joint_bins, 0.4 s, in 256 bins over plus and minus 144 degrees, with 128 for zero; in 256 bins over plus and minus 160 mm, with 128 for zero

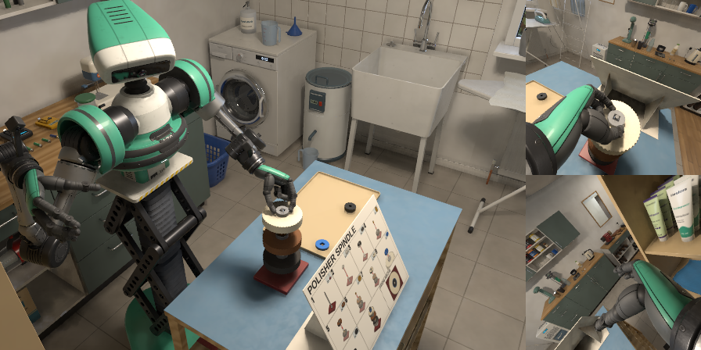R joints 12 45 62 133 64 -97 82, 342 -461 518, 81 49 -32, 51 -86 -3, 96, tips 15 -12 123, 21 106 124, 4 106 125, -13 107 122, -28 104 102. L joints 37 19 -45 119 0 -89 108, 517 4 261, 48 -56 -68, -75 -66 1, 20, tips 15 -22 124, 15 -70 125, 7 -45 63, -10 -42 56, -22 -41 51. Torso joints 385. Base. Camera 1018 -836 1076, -45 68 -58, 84 55 -2

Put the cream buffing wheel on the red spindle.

128 128 128 128 128 128 128 255 128 128 128 128 128 128 128 128 128 128 128 128 128 128 128 126 129 127 127 127 130 129 12 128 128 128 128 128 128 128 128 128 128 128 128 128 128 128 128 128 128 128
